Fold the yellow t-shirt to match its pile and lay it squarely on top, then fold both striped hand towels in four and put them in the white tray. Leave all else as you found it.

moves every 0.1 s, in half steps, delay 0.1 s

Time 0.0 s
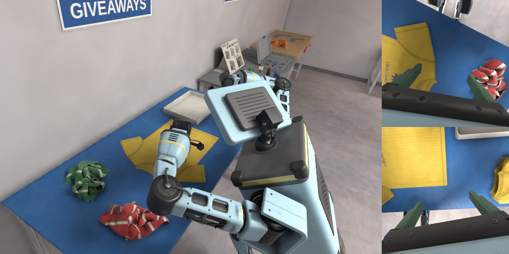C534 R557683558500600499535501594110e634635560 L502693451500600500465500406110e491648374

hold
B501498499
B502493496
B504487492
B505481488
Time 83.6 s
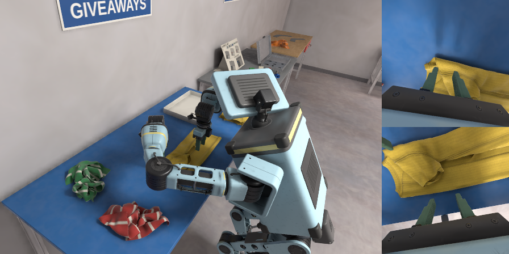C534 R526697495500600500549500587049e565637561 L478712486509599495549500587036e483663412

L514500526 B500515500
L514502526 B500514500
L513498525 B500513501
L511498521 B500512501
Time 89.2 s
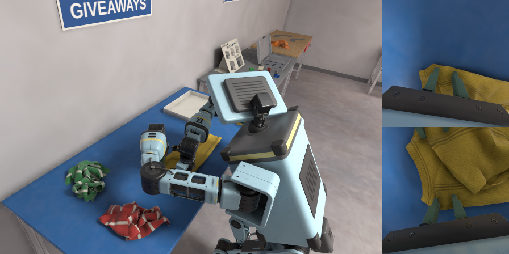C534 R506725466491599505549500587031e545651530 L478723486509599495550499587031e479669411

R500506500500500500496 L499508499500500500495
hold
R499506501500500500494 L500508497499500499495
R499508501 L500508497497500500500
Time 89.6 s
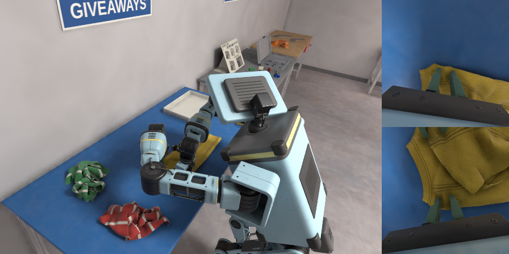C534 R506725466490599505549500587023e545651530 L478723486509599496550499587022e479669411

R499508501500500500495 L501508499497500500495
hold
R500506500500500500496 L500508500499500499496
hold
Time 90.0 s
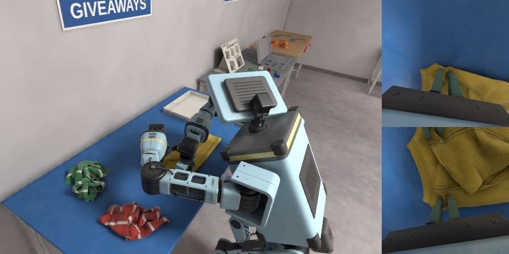C534 R506725466490599505549500587009e545651530 L478723486509599495549500587009e479669411

R499508501500500500497 L500508497500500500497
hold
R500506500
L500508500
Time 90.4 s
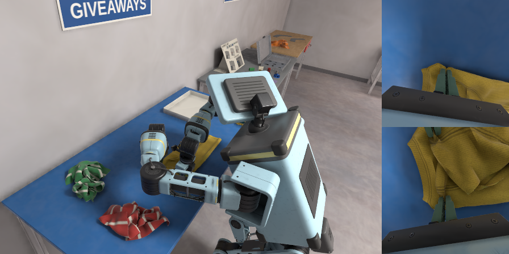C534 R506725466490599505549500587005e545651530 L478723486509600495549500587003e479669411

hold
R500508500
hold
hold
hold
L501510499
hold
L500508500
hold
hold
R499506501
hold
R500508500
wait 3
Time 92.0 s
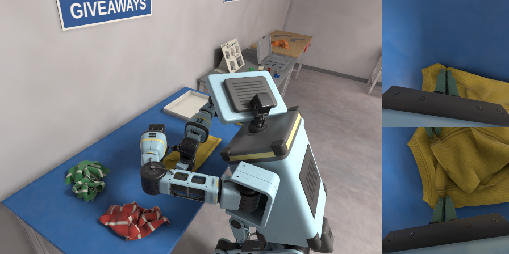C534 R506725466490599505549500587005e545651530 L478723486509600495549500587003e479669411

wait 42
R499502501 L501504499
R500496503 L500500500
R502486504 L500488503
R504472504 L502476504
R506458505 L505462507
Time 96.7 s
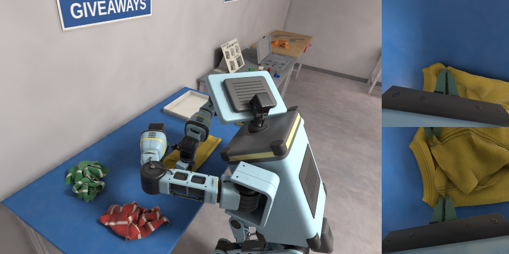C534 R506723467490599505549500587004e545650531 L478722486509599495549500587003e479668411

R506452508 L505454510
R508450512 L505452512
R509448516 L506454514
R511448518e515470516 L509454516
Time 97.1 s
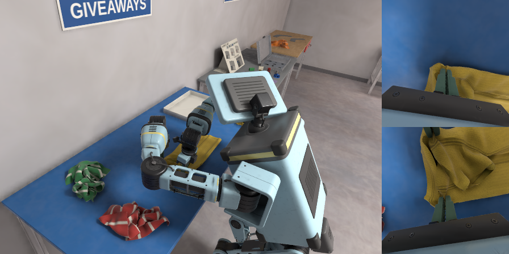C534 R508711469490599505549500587004e548644534 L479711489509599495549500587003e479663414

R512450519e517470517 L510454519
R514452520e518470519 L511454521
R514454523 L513456522
R516456525 L513460522
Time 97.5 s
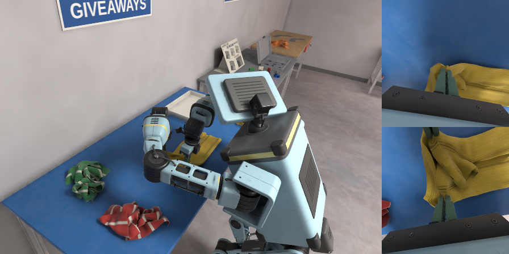C534 R510702473490599505549500587004e551639538 L482702492509599495549500587003e480660418

R517460526 L514464523
R516462530 L513464525e512476529
R517462532e524480527 L514466529e513474530
R520464534 L517466532e516476533
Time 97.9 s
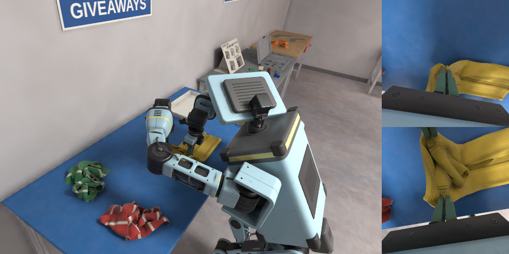C534 R514693479490599505550501587004e555635543 L484695498509599495549500587003e483655423

R520464534 L517466534
R523472537 L517474534
R522468538 L519472536
R520476534e528484528 L517478532
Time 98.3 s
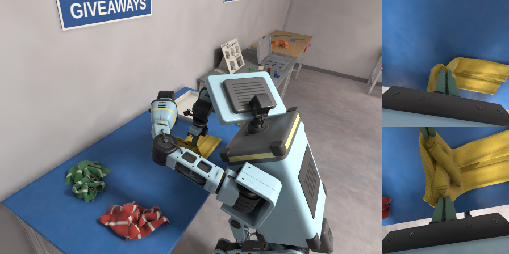C534 R518686486490599505549501587004e561632550 L488688505509599495549500587003e487650431

R517482529 L514484526
R512490519 L508490518
R508496512501500499500 L505498510
L502498504
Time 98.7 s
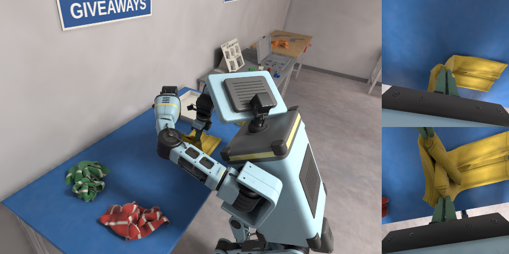C534 R522682492491599505550501587004e566630555 L491685510509599495549500587003e490648437

hold
hold
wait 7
B500497500
B500491500
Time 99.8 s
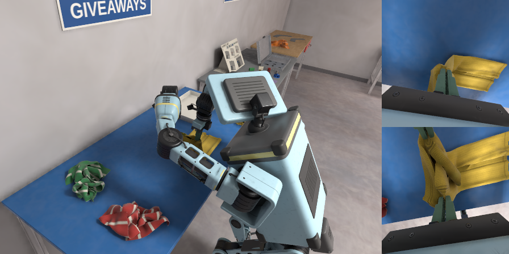C534 R522682492491599505550500587004e567630555 L491684510509599495549500587003e491648437

B500484500
B500477500
B500472500
B500469500
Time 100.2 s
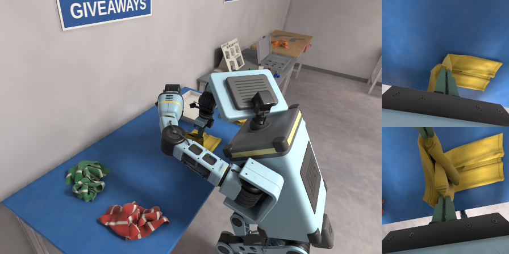C534 R525682499491599505550500587004e570630561 L495684517509599495549500587003e494648443

B500467500
B500465500
B500465500
B500467500
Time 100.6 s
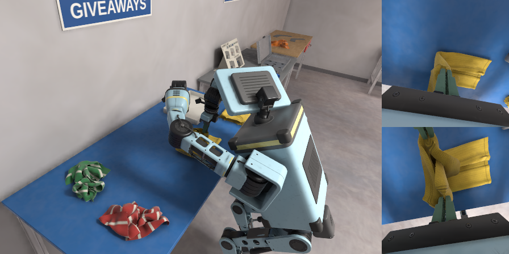C534 R534682513491599505550500587004e579630576 L503684531509599495549500587003e503648458

B500470500
B500475500
B500480500
B500486500
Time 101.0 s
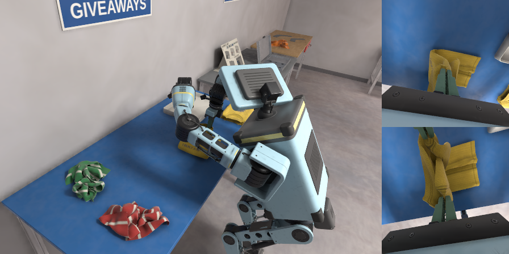C534 R539682522491599505550500587004e583630584 L508684540509599495549500587003e507648466

B500492500
hold
hold
hold
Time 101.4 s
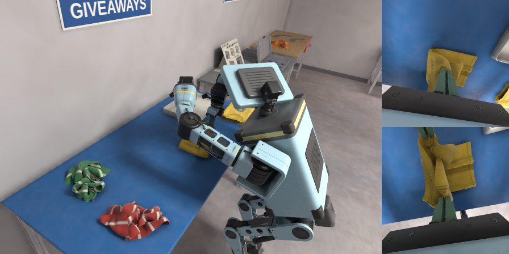C534 R540682525491599505550500587004e585630588 L510684543509599495549500587003e509648470

hold
hold
hold
hold
hold
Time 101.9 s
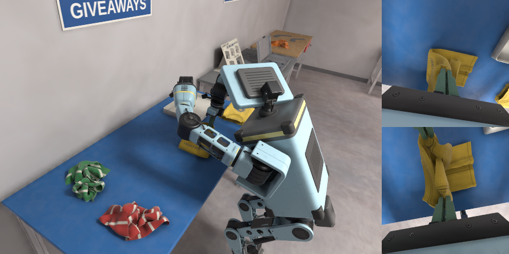C534 R540682525491599505550500587004e585630588 L510684542509599495549500587003e509648470

hold
R499500499 L499500499
R498500496 L498500496 B500498500
R497500492 L495500493 B500496500
R495500490 L495500490 B500495500
R494500489 L494500489 B500493500
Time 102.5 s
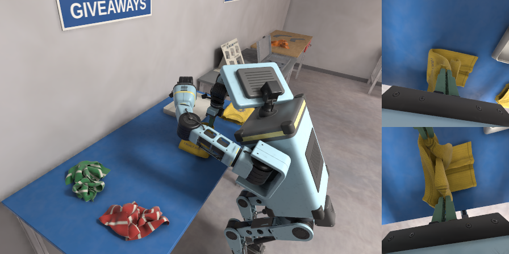C534 R540682524491599505550500587004e585630588 L510684542509599495549500587003e509648470

R492500485 L492500485 B500491500
R491500484 L489500482 B500490500
R489500479 L489500479 B500488500
R487500475 L489500477 B500487500
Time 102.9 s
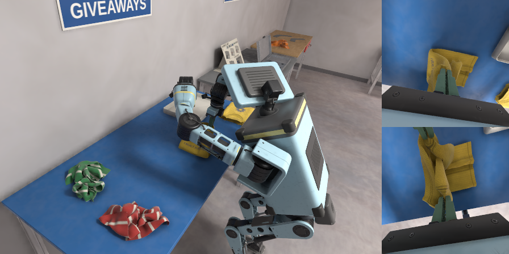C534 R540682525491599505550500587004e584629588 L510684542509599495549500587003e509648469

R487500475 L487500475 B500486500
R487500475 L486500474 B500485500
R484500473 L484500473 B500484500
R484500473 L484500473 B501484500
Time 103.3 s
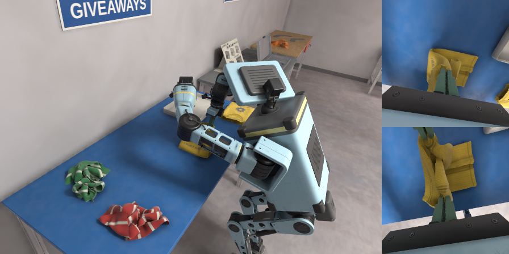C534 R540682524491599505550500587004e584629588 L510685542509599495549500587003e509649470

R486500471 L484500473 B501484500
R484500470 L483500471e490496472 B500484500
R484500470 L484500470 B500484500
R486498471 L486498471 B500484500
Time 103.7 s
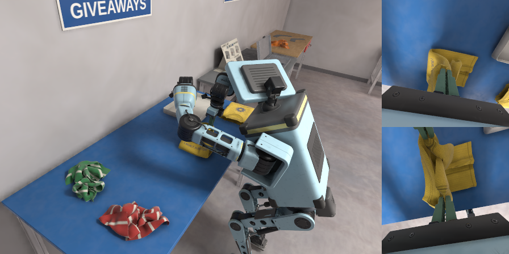C534 R540682524491599505550500587004e583629588 L509685542509599495549500587003e510649470

R486500474 L484500473 B500484501
R484500475 L486500474 B500485501
R486500474e491496474 L487500475 B500486500
R487500475e493494475 L489500477 B500487499
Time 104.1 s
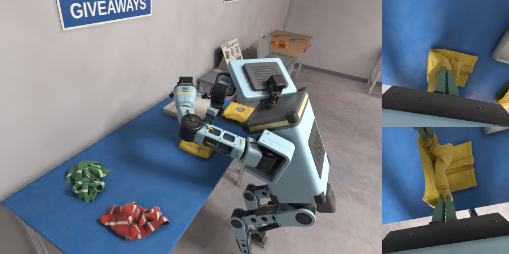C534 R540682524491599505549500587004e583630588 L509684542509599495549500587003e511650470

R489500479 L489500479 B500488500
R489500482 L489500482 B500489500
R492500485 L491500484 B500491500
R494500486 L494500486 B500492500
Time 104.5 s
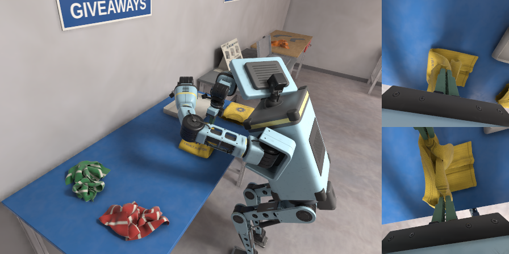C534 R540682524491599505549500587004e584629588 L510685542509599495549500587003e513650470

R494500489 L494500489 B500494500
R495500493 L495500493 B500496500
hold
R500500497
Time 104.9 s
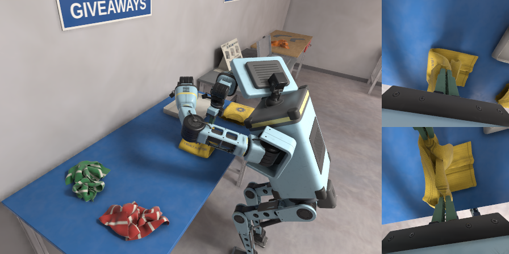C534 R540682525491599505550500587004e585629588 L510684542509599495549500587003e514651470

hold
hold
L500500500
hold
hold
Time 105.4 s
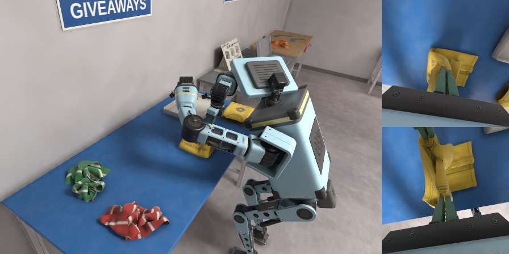C534 R540682524491599505549500587004e585629588 L510684542509599495549500587003e514651470

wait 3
R501502501499500501500 L501502501499500501500
R503504505496500502500 L503504505497500503500e503490505
R508506512493500505500 L506506511495500503500e506482511
R510510519489500506500 L508508515492500506500e508480524
R514516523485500508500 L511514521489500509500e512480532
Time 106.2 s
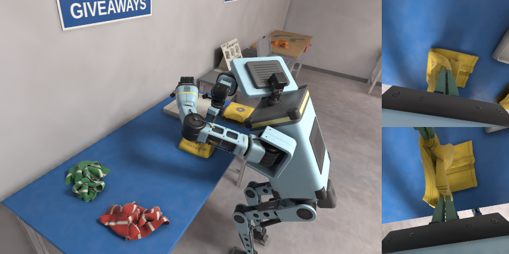C534 R541683526488599502549504587004e586630594 L511685543507599492549504587003e515648473

R517520529482500511500 L513518525486502509500e516476539
R517522529482500511500 L513520525486502509500e519472541
R517522526482500511500 L514520523485500511500e522472544
R516524525481500510500 L514522520487500512500e519486541
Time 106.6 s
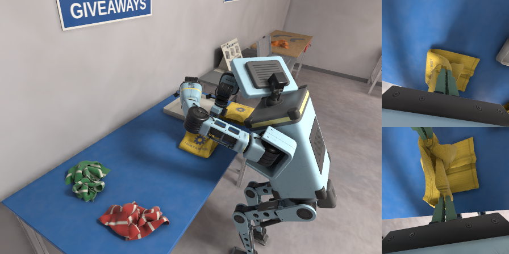C534 R544688532480597489549519585004e592635608 L513690548500598482549516586003e519642482

R516524525482500511500 L511522521488500511500e521486543
R514526523482500511500 L510524519486500509500e524486545
R514528520482500511500 L510524519486500509500e525490547
R512530519482500511500 L511526518486500509500e521506543
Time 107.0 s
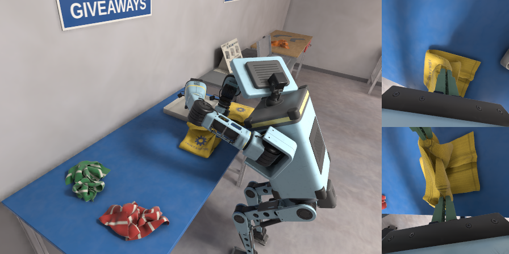C534 R548693537473593476546534582004e598643620 L516695553492596472547528583003e524640491

R511530518484500509500 L509526516486500509500
R511532518484502509500 L509528514486502509500
R512532516484502509500 L508530512486502509500e523506540
R511534515482500511500 L508530512486500509500e529500545
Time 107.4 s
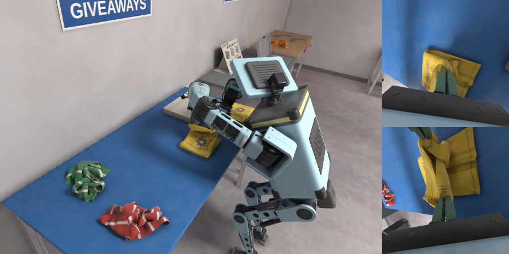C534 R550700540466587465544548576004e606652629 L518701556486592462546540580003e528643500

R509536514482500511500 L506528514486500509500e531504544
R509538514484500509500 L506532514486502509500
R509536511484500509500 L506532511486502509500
R506532508486500509500 L506528508488500508500
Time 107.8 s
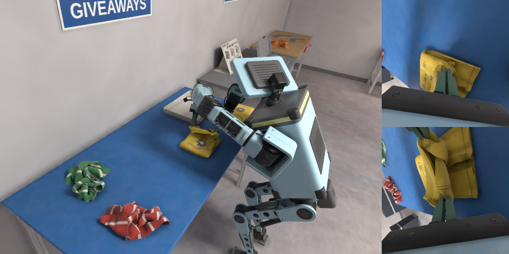C534 R552708543459579455540560569004e614662636 L519707559479586453543551575003e534646509

R506526505491500508500 L503522505492500506500
R503518503493500505500 L502516504495500503500
R501510501e510506507 L501510501496500502500
R501504501497500500500e504498501 L500504500
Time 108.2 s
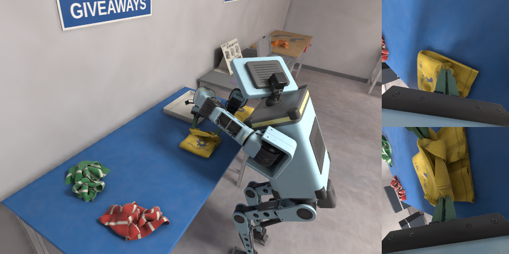C534 R554713544455574450537566565004e618667638 L520712560477582448541557572003e537649513

L500502500
R500502500500500500500
hold
hold
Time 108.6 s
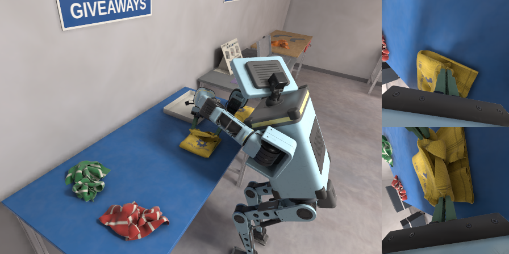C534 R554713545455574449537567565004e618667638 L520712560476582448541557571003e537649513

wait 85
R500502500 L500502503
R501506501 L503506505503500500500
R503510500 L505510510504500498500
R503512500 L505510512505500497500
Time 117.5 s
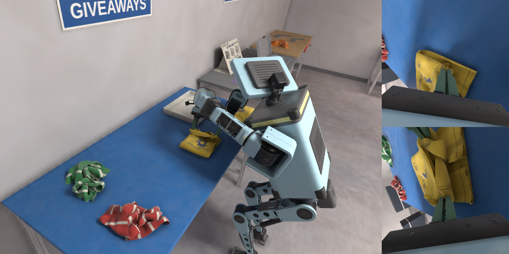C534 R554714545455574449537567565004e619668638 L521713561477583449541556572003e537650513

R503510500 L503508511505500497500
R501508501 L500506508504500498500
L502504504
hold
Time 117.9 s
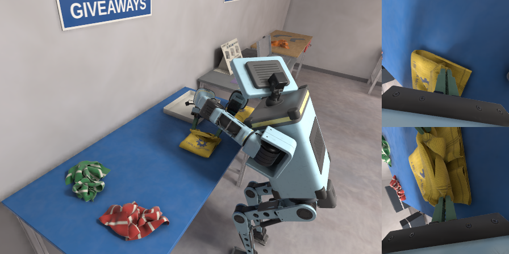C534 R554716545455574449537567565004e619669638 L521714563478585451542553574003e537651514

L500500500
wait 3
R501500501500500500504 L500500503501500499505
R503498503501500499508 L502498504501500499509
R503498505 L502498504
